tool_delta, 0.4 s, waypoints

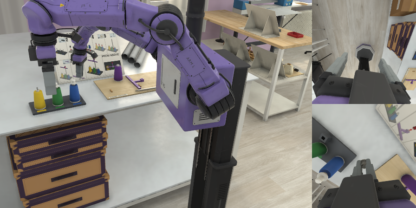R -396 700 1606, -9 100 1, 13 0 99, 15. L -298 401 849, 0 100 0, -31 0 95, 94. Base. Camera 1689, 2 48 88, 100 -4 0

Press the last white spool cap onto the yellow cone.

R582369462501500493485 L500500500500500500500 B500500500
